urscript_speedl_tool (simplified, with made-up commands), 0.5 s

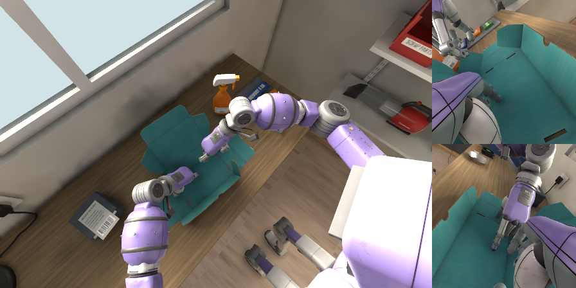R 6 690 253, 2 100 -3, -87 0 -50, 30, tips 16 15 107, 16 78 107, 6 43 74, -10 40 66. L -102 764 161, -1 100 1, -70 0 -71, 69, tips 16 10 122, 15 -104 124, 6 -44 74, -10 -40 66. Base. Camera 1577, 1 92 40, 100 -1 0

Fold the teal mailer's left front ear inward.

right: speedl(in_tool([0.001, 0.008, 0.002, 0.01, -0.06, -0.13]), a=5)
right: rq_move(174)
right: set_thumb([0.000, 0.000, 0.000])
right: set_index([0.000, 0.000, 0.000])
right: set_middle([0.000, 0.000, 0.000])
right: set_ring([0.000, 0.000, 0.000])
left: speedl(in_tool([0.000, 0.000, 0.000, 0.00, 0.00, 0.00]), a=5)
left: rq_move(111)
left: set_thumb([0.000, 0.000, 0.000])
left: set_index([0.000, 0.000, 0.000])
left: set_middle([0.000, 0.000, 0.000])
left: set_ring([0.000, 0.000, 0.000])
set_base([0.000, 0.000, 0.000])
